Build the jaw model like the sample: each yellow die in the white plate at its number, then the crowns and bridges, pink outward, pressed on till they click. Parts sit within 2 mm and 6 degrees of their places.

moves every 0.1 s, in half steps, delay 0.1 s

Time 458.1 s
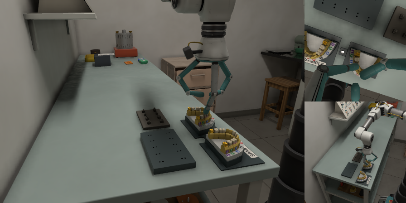C521 R539562385499600499494501600011t500504697i513508646m486508646e523471471

R501514505e501502507
R502502508t500492505e501492507
R502492508t500491506e501490510
R503486506t500493504
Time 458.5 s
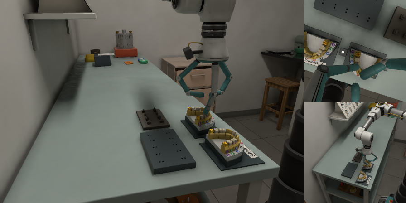C521 R539562385499600500494500600011t500504698i513508646m486508646e523471471

R511486513500504500500t500493504
R518488522500506500500
R523490532500508500500t500499500
R524492534500508500500t500503498
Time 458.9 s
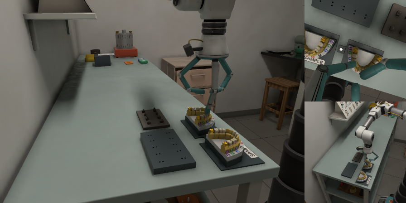C521 R541560389500600500497500600011t500496702i513508646m486508646e524470474

R519498527t500504498
R513502514
R507506504
hold
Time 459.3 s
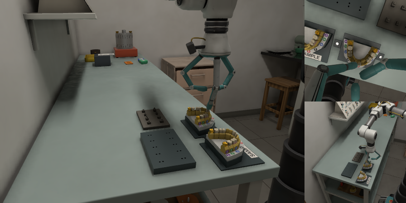C521 R543560392500600500499500600009t500500700i513508646m486508646e525470477

R504508498
R503510499
R503516499
R503522499t500499500
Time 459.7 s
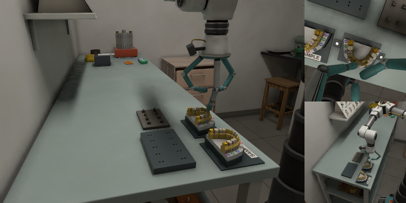C521 R543561392500600500499500600009t500501699i513508646m486508646e525470477

hold
hold
R503510502
R502500504t500494503
